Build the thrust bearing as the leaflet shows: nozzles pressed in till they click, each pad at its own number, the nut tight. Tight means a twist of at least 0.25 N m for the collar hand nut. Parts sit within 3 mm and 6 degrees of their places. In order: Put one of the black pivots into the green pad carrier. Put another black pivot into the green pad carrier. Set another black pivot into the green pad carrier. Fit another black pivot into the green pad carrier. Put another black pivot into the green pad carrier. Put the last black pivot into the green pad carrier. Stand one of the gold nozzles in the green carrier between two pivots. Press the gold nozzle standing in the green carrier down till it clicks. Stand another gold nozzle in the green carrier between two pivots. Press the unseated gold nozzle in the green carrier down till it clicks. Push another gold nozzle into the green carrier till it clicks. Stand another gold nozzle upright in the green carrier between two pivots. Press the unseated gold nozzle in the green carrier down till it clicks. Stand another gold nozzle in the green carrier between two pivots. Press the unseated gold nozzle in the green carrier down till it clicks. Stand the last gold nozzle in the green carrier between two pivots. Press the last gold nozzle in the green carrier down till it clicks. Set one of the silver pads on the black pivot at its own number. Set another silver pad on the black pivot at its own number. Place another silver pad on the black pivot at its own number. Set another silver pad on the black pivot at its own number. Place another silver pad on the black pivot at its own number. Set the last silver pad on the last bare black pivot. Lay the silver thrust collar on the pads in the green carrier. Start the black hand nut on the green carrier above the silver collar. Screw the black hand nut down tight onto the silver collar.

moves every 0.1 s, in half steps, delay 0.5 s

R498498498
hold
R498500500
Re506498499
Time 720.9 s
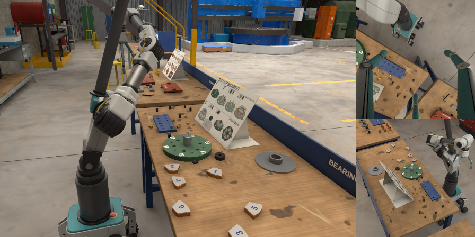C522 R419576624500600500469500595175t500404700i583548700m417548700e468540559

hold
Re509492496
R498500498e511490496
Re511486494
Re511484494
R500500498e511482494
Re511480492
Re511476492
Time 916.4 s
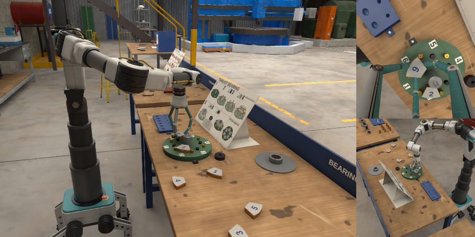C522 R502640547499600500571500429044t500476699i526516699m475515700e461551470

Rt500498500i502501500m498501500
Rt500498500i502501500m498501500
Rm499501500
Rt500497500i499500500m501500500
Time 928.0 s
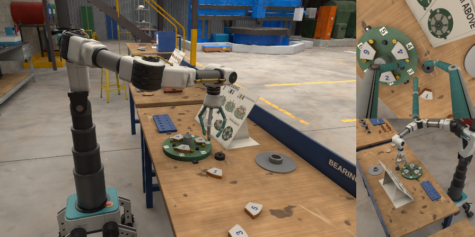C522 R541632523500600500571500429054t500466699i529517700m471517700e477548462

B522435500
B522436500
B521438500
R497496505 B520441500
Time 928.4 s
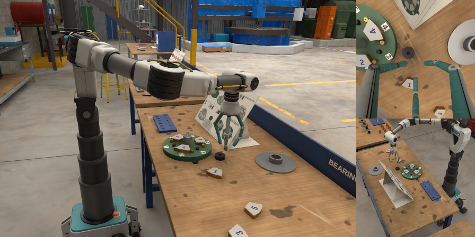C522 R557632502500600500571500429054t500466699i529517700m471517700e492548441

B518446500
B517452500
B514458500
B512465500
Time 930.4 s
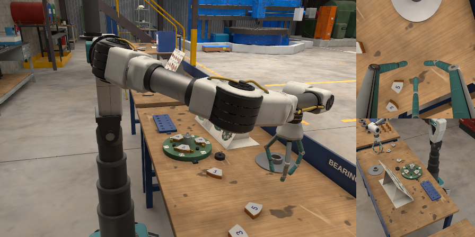C522 R595632451500600500571500429054t500466699i529517700m471517700e533548388

R377462566500514500500
R355474579500518500500
R346486585500520500500
R342500586500522502500
R344514583500522502500
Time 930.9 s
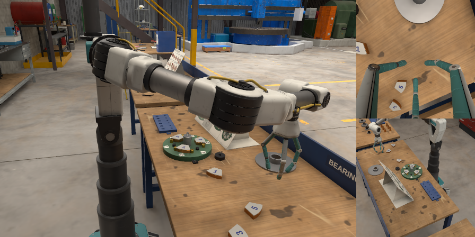C522 R591630453500600500570500428060t500463700i531518699m468518700e533547387

R353542577500522502500
R369570570500520502500
R401586553500516502500e510544531
R430584537500512502500
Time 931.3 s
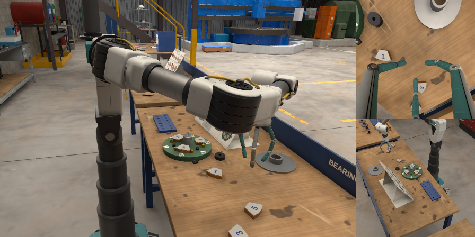C522 R570626465501600500563500422061t500463699i532519699m468519700e531547385

R459560521
hold
hold
hold
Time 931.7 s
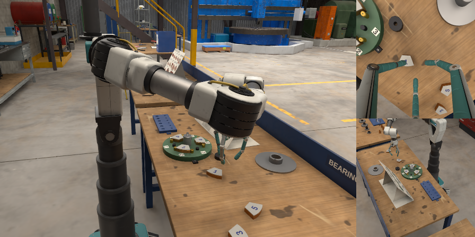C522 R548633477500600500553500415061t500463699i532519699m468519700e533551389

hold
hold
hold
R498514502
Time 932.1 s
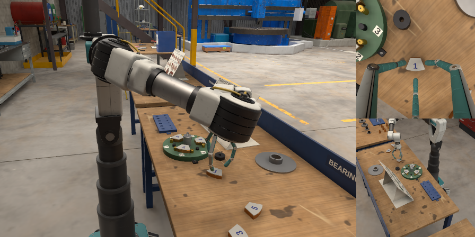C522 R541642480500600500550500413061t500463699i532519699m468519700e535556393

R498530502
R498544502
R498544500500502498500t500502500i498498500m503498500
R498532500t500505500i496497500m505497500
hold
Rt500505500i496498500m505497500
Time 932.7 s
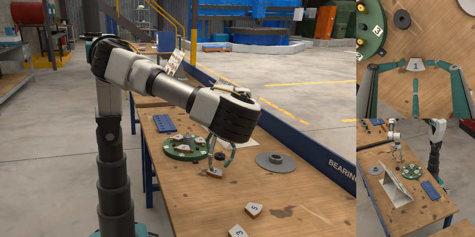C522 R541643480499600500550500413061t500463699i532519699m468519700e535557393

Rt500505500i495498500m505497500
Rt500505500i495498500m505497500
Rt500499500i499500500m505497500
Rt500501499i498498499m502499499
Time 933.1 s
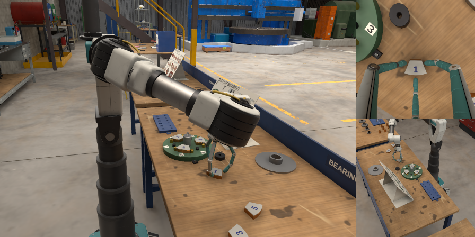C522 R541650480500600500549500413057t500465699i530517700m470517700e534560394

Rt500508498i490494497m509495497
Rt500515497i483490495m515491495
Rt500517496i479488494m519489494
Rm519489494
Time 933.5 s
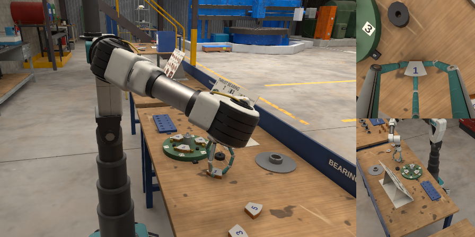C522 R541651480500600500549500413047t500469699i527515700m476514700e534560394

Ri480487494
R496494503
R493472506500502500500
R488444513500506500500
R477408525500514500500
R463386540500524500500
R440394563498532500500
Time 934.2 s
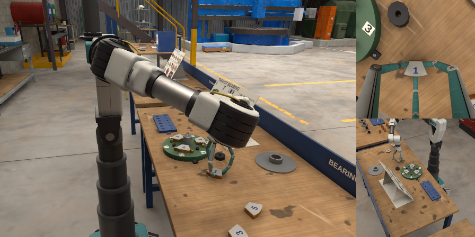C522 R541651480500600500549500413044t500471699i525515699m477513699e534560394

R420416586498538500500
R402450602498544500500e543510610
R394472612500548500500e538522627
R391488614500550500500
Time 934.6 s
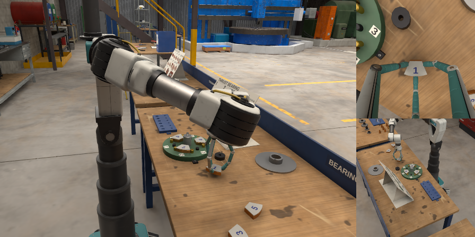C522 R540645482500600500547500412044t500471699i525515699m477513699e535558394

R389494617500550500500
R389496617500550500500i481486494
R389500617500548500500
R394512610502544500500
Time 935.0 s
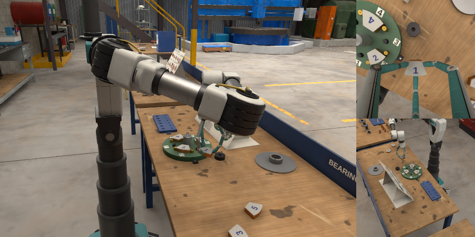C522 R530631493500600500529500404044t500471699i525515699m477513699e541557406

R404530599502538500500
R427548572502528500500
R454556546500520500500
R476544521500512500500
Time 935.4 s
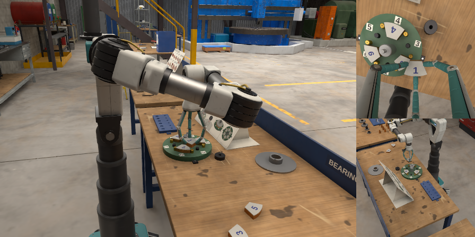C522 R513630511500600499503499400044t500471699i525515699m477513699e545562430

R489524508
hold
hold
hold
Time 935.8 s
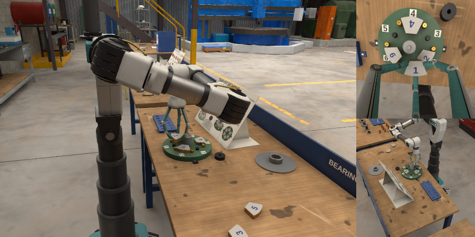C522 R499634527500600500482500402044t500471699i526515699m478513699e543570451

hold
hold
hold
hold
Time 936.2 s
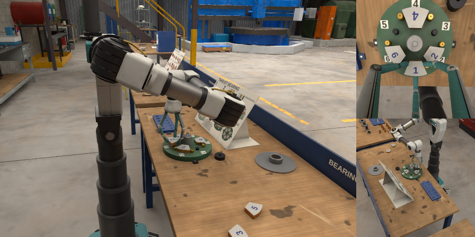C522 R496640530500600499477499403044t500471699i526515699m478513699e541574454

R496498503
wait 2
R503502505500502500500
R506508509498504502500t500511498i485490496m514491496
R506516509t500504499i495496499m505497499
R504520507t500499500i501500500m499500500
R501516504t500499500i501501500m499501500
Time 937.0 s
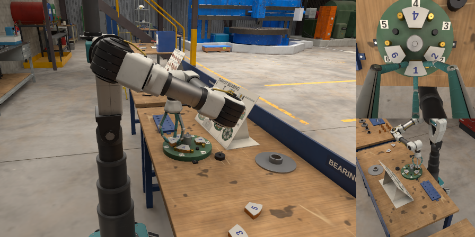C522 R496640530500600500477500403044t500471699i526515699m478513699e541574454

R498508502t500498500i501501500m498501500
Ri501501500
Ri502501500
hold
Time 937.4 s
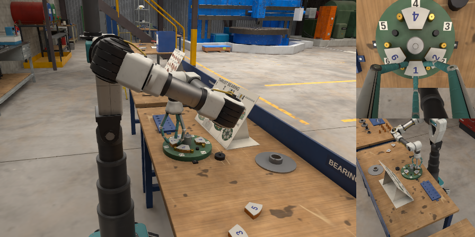C522 R497642531499600499475499403045t500470699i526515700m477514700e541574454

Rt500498500i503501500
hold
Ri503502501
R498496500t500496500i505503501m498501500
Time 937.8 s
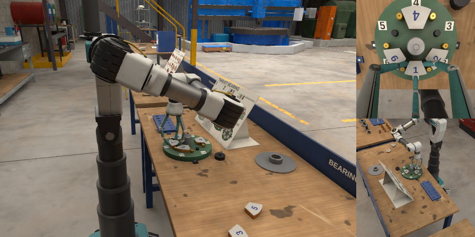C522 R497643531499600499475499403048t500469699i527516699m475515700e540575454

R502472498500504500500t500492501i508505501m493504500
R505440495500508500500t500490501i509505501
R512398487500518500500t500492501i508505501e525442493
R518368478500526500500t500499500i501500500e536410488
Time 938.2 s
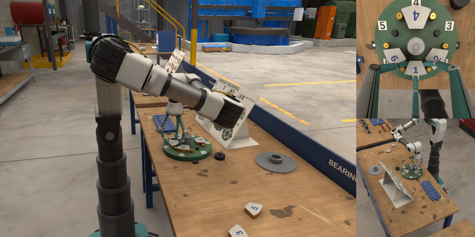C522 R497643531499600499475499403048t500468699i527516699m475515700e540575454

R535358460500536498500t500504500i497498500e543390463
R551368441500544498500e541380432
R573402416498550500500e530408388
R591440396498554500500e513438356
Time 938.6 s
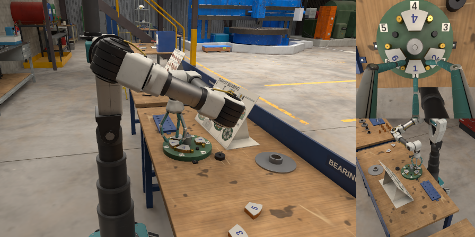C522 R497639531499600499473499404065t500460700i535520700m469518700e541574454

R602472381498558500500
R607488374498562500500
R606496372500564498500
R602498369500566498500
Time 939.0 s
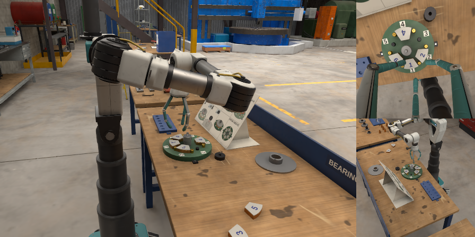C522 R504618524500600500455500411062t500462700i533519700m468518700e547559450

R599498367498568498500
R597498364498570500500
R594498362498572500500
R591498359498572498500
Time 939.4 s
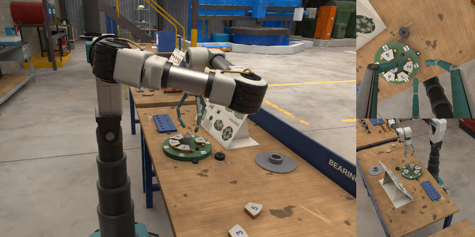C522 R520613506499600500429499430062t500462700i533519700m468518700e548551426

R587498358500570498500
R585498356500570498500e410470382
R582498352500568498500
R580498351498568498500
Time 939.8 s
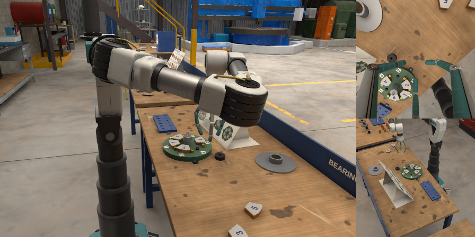C522 R536613485499600500408499460062t500462700i533519700m468518700e540549400

R575500350498564498500
R572506353498562498500
R563538369500558498500
R549574392500554498500
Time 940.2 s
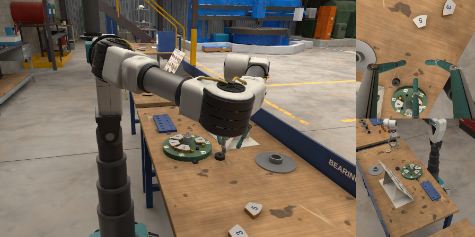C522 R550613462499600501400499497062t500462700i533519700m468518700e527546379

R533614430500548498500
R517636464498544498500
R503632487498534498500
R498610498500526498500
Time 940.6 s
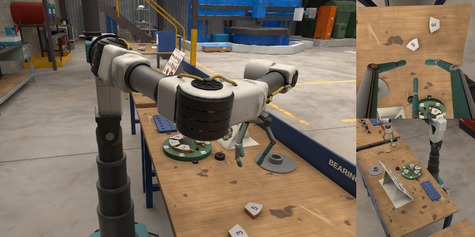C522 R562614439499600500405499532062t500462700i533519700m468518700e514542366

R496570501
R496536501
hold
hold
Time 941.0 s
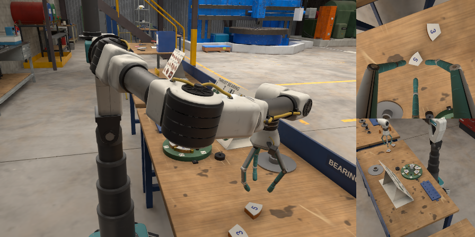C522 R568631427499600500417499556062t500462700i533519700m468518700e509543362

hold
hold
R494512501
R492528502
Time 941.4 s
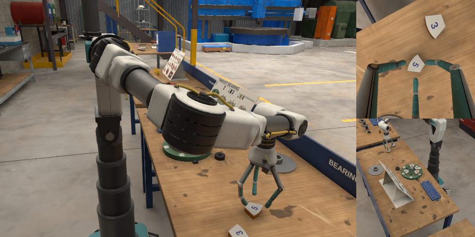C522 R568643427500600500422500563062t500462700i533519700m468518700e509547363

R492542502
R494544501t500503500i497498500m503498500
R496530501t500505500i495497500m504497500
R496516501t500505500m505497500
Rt500505500i495497500m505497500
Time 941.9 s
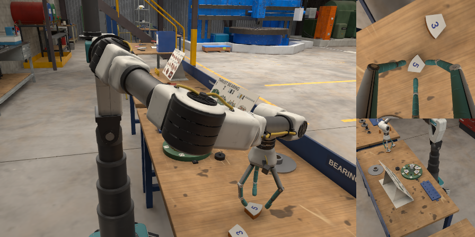C522 R568643427500600500422500563062t500462700i533519700m468518700e509547363

R498500500500502500500t500505500i495497500m505497500
Rt500505500i495497500m505497500
Rt500505500i499500500m500500499
Rt500503499i495498498m504498498
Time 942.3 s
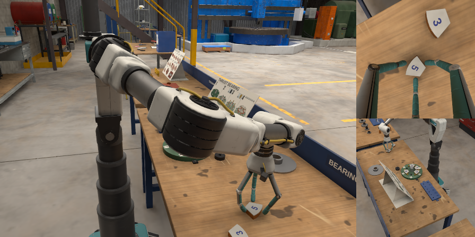C522 R567650427500600500422500563057t500465700i531517700m470517700e510549364

Rt500508497i487493496m512493496
Rt500513496i480488494m520488495
Rt500515496i478487493m522487494
hold
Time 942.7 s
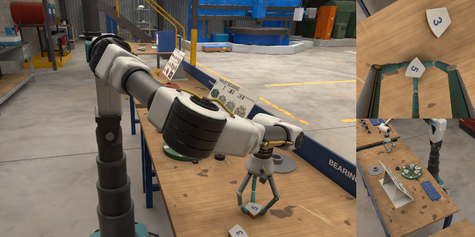C522 R567651427500600500422500563047t500471700i527515700m474515700e510550364

hold
R495468507500494500500
R493434514500488500500i478489494
R488394529500478500500
R479368545500468500500
R467374576500458500500
R455398607498450500500i479488493m522490493
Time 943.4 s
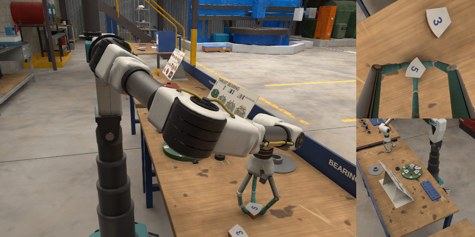C522 R567651427500600500423500563044t500473699i526514699m475514699e510550364

R444436634498444500500e559508547
R438466647500440500500e571518565
R434484654500434500500e578524580
R432492657500430500500e580530592
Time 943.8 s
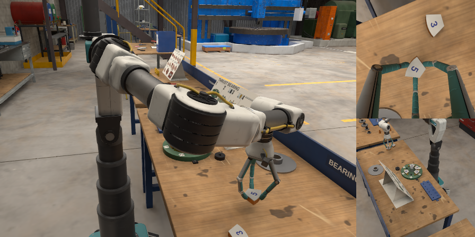C522 R565636431500600501416499553044t500473699i525515700m475514699e510547363

R432494657500428500500e581530604
R433494659500426500500e579530615
R433494659502426500500i478490493e572530624
R433496659502424500500e569524635
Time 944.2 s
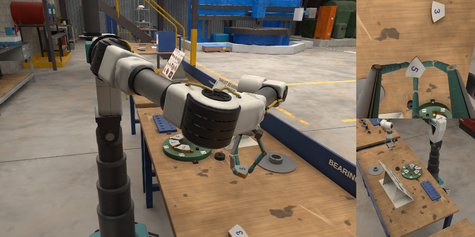C522 R557627451500600500403500526044t500473699i526514700m475515699e518547370

R432496657502424500500
R432496657502424500500
R430496657502426500500
R432494657502426500500
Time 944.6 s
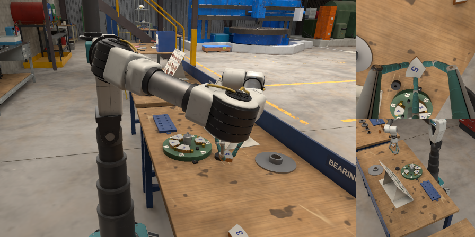C522 R548626476500600500401500487044t500473699i526514700m475515699e531552386

R433494659502430500500
R433494659500432498500
R431496659500436498500
R432500655502440500500
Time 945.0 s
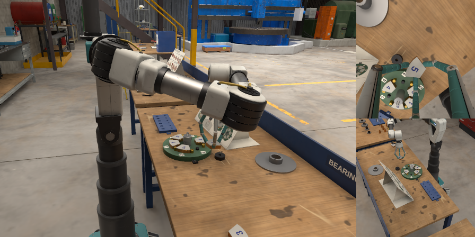C522 R538626500500600500414500448044t500473699i525515700m475515699e542556409

R438522643502446500500
R446548623502452500500
R461568588502462500500
R476574550502472500500
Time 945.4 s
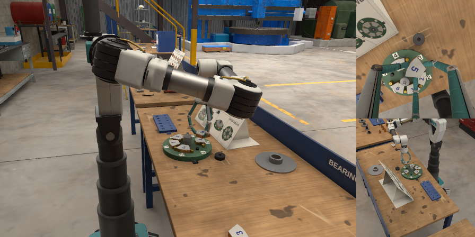C522 R528626525500600500440500420044t500473699i525515700m475515699e547558436

R488556521
hold
hold
hold
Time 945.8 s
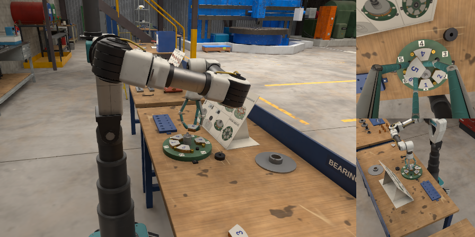C522 R519631547499600500466499406044t500473699i525515700m475515699e545559460

hold
hold
R498504500498498498500
R498514500496498499500t500510498i483492496m517493496
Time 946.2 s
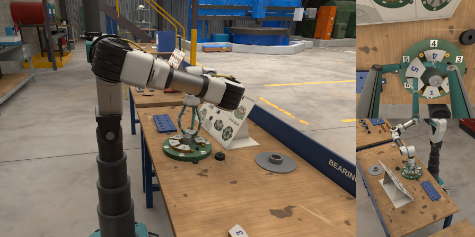C522 R517640551499600500474500403044t500473699i525515700m475515699e542564466

R498522500t500503499i494497499m506497499
R498522500t500499500i501500500m499500500
R498514500t500499500i501501500m499500500
R498506502500500498500t500498500i501501500m498501500
Ri501501500m498501500
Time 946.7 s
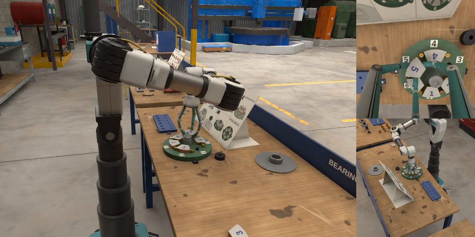C522 R517640551500600500475500403044t500473699i525515700m475515699e542564466

R498504500i502501500
Rm497501500
hold
Ri502501500m496502501
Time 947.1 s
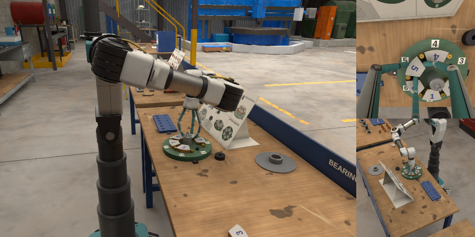C522 R517643551500600499475499403047t500471699i527516700m474515700e542565467

hold
R500498498t500498500i505502500m494503501
R501472494500498500500t500493500i508504500m490505501
R505442483500496500500i509504500m489506501
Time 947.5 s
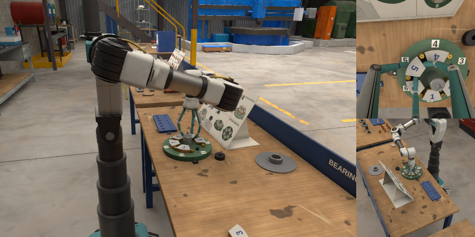C522 R517643551500600498476499403048t500470699i527516700m474515699e541565467

R512408459500490500500i508504501m490505501
R520392430500486500500i500500501m499500500
R534408397500480500500i497499500m503498499
R542434369500476500500t500499501m505498500
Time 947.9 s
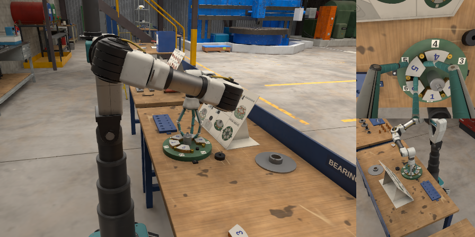C522 R517643551500600498476499403050t500469699i528516699m473516699e541565467

R547464350500472500500m503499500
R549482341500470500500
R548492337498466500500
R546496337498466500500
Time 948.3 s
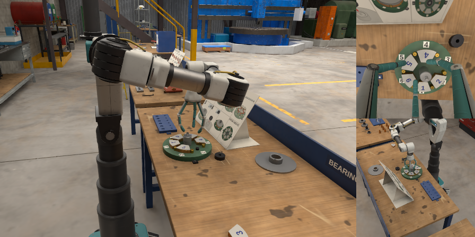C522 R519630544500600499481499402067t500463699i535520700m463521700e545559462

R544498336498464500500
R542498336498462500500
R540498335498462500500
R538498335498460502500
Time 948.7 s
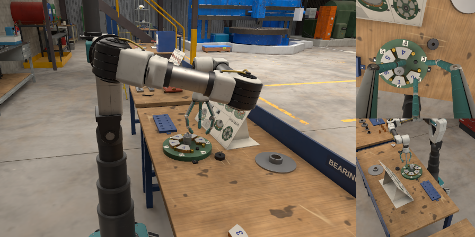C522 R527624521501600500495500400063t500462700i533519699m467519700e548554439

R535498334498460502500
R533498332498460500500
R531498330500460500500
R527498331500460500500
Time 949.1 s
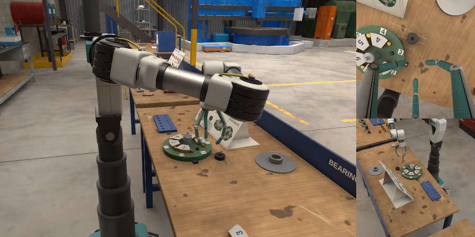C522 R535624495501600500515500401063t500462700i533519699m467519700e544551411

R525496332500460500500
R523496332498462500500
R520496330498464498500
R518500331498466498500
